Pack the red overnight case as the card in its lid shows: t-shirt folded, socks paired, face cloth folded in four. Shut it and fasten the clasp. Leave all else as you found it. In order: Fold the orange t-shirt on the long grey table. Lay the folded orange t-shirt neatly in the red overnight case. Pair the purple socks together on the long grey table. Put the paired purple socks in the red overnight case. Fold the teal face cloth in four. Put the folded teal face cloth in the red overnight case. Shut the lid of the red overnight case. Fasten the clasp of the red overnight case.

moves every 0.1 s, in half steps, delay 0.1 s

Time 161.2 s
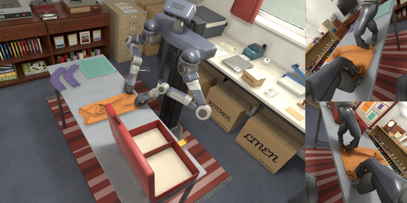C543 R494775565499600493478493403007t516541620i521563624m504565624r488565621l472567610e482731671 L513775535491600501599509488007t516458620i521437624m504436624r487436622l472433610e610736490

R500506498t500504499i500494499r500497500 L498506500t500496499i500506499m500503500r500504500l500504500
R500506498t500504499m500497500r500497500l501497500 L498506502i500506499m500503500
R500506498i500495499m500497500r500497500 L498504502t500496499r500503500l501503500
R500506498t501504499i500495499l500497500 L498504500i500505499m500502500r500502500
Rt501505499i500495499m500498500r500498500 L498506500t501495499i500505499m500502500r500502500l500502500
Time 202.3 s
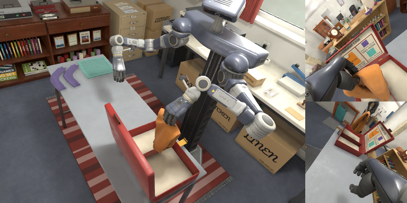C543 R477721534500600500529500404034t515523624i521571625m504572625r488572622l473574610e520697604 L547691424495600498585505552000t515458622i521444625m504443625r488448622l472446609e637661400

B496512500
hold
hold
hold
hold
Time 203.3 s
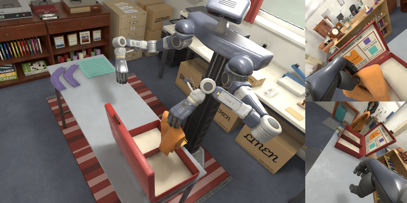C543 R479721532500600500529500404034t515523624i521571625m504572625r488572622l473574610e523697603 L549690422495600497585505552000t515458622i521444625m504443625r488448622l472446609e640661398

hold
hold
hold
hold
hold
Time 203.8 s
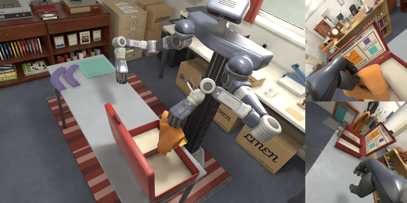C543 R479721532500600500529500404034t515523624i521571625m504572625r488572622l473574610e523697603 L549690422495600497585505552000t515458622i521444625m504443625r488448622l472446609e640661398

hold
hold
hold
hold
hold
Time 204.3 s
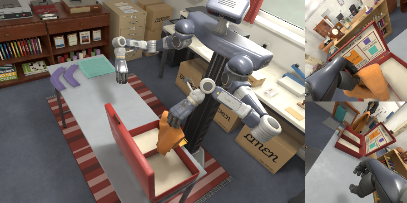C543 R479722532500600500529500404034t515523624i521571625m504572625r488572622l473574610e523697603 L548690422495600497585505552000t515458622i521444625m504443625r488448622l472446609e640661398

hold
hold
hold
hold
hold
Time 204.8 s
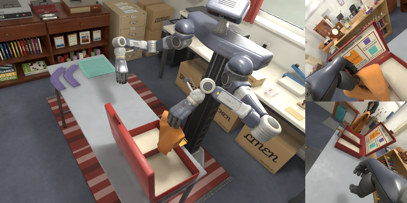C543 R479722532500600500529500404034t515523624i521571625m504572625r488572622l473574610e523697603 L548690422495600497585505552000t515458622i521444625m504443625r488448622l472446609e640661398

hold
hold
hold
hold
hold
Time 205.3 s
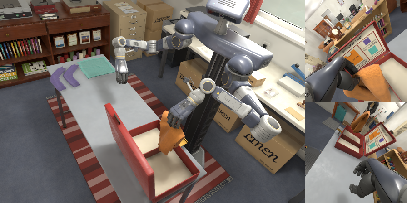C543 R479722532500600500529500404034t515523624i521571625m504572625r488572622l473574610e523697603 L548690422495600497585505552000t515458622i521444625m504443625r488448622l472446609e640661398

hold
hold
hold
hold
hold
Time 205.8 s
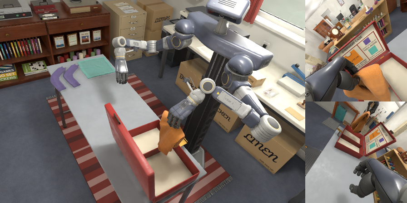C543 R479722532500600500529500404034t515523624i521571625m504572625r488572622l473574610e523697603 L548690422495600497585505552000t515458622i521444625m504443625r488448622l472446609e640661398

hold
hold
hold
hold
hold
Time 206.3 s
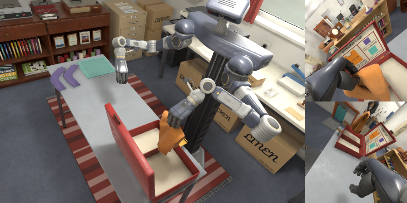C543 R479722532500600500529500404034t515523624i521571625m504572625r488572622l473574610e523697603 L548690422495600497585505552000t515458622i521444625m504443625r488448622l472446609e640661398

hold
hold
hold
hold
hold
L500502494
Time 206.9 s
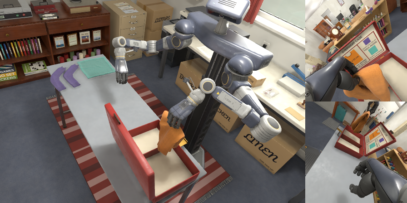C543 R479722532500600500529500404034t515523624i521571625m504572625r488572622l473574610e523697603 L548690422495600497585505552000t515458622i521444625m504443625r488448622l472446609e640661398

L499502488498500502500
L499502484
L499502482500500502500
L498504478500500504500
L496504476498500504500
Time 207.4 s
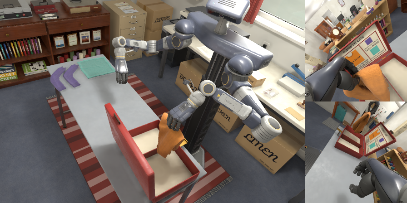C543 R479722532500600500529500404034t515523624i521571625m504572625r488572622l473574610e523697603 L547691417493600496585507552000t515458622i521444625m504443625r488448622l472446609e642663399

L494504473498500504500
L490506469496500506500
L489508465496500506500
L487510465498500506500
L485510465498500506500e502506502
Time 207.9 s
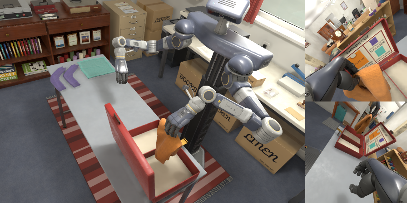C543 R479722532500600500529500404034t515523624i521571625m504572625r488572622l473574610e523697603 L544692408489599494585513552000t515458622i521443625m504443625r488448622l472446609e645667401

L483512465495500508500e500504502
L477516464493500510500e496510502
L474518466493500510500
L472522468493500510500
L470526470493498512500
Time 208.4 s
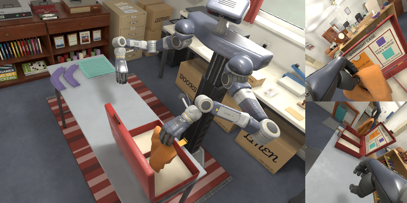C543 R479721532500600500529500404034t515523624i521571625m504572625r488572622l473574610e523697603 L537697398482598489583521551000t515458622i521443625m504443625r488448622l472446609e644671402

L470530474493500512500
L472530476493500512500
L477530480495500510500
L483530487495500508500
L487530491495500508500e496516506
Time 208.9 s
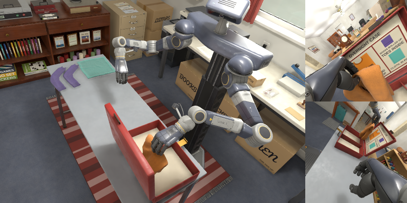C543 R479722532500600500529500404034t515523624i521571625m504572625r488572622l473574610e523697603 L529705392473595484581531549000t515458622i521443625m504443625r488448622l472446609e642680404

L488530493e496516506
L491528491498498504500e494518506
L492524493498500506500
L494522498498500504500
L498520498498500502500
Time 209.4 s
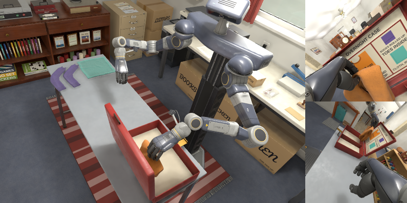C543 R479722532500600500529500404034t515523624i521571625m504572625r488572622l473574610e523697603 L526712389469593481580536549000t515458622i521443625m504443625r488448622l472446609e641686406

L498516500498500504500
L500514498
L500510500
hold
hold
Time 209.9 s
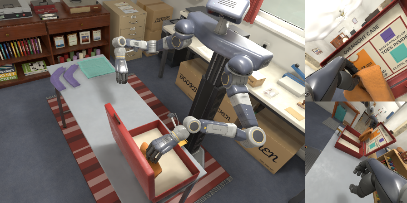C543 R479722532500600500529500404034t515523624i521571625m504572625r488572622l473574610e523697603 L525714389468593481579538548000t515458622i521443625m504443625r488448622l472446609e641689408

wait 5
L504508502
L508514505
L510516505
L510516505
L512518507
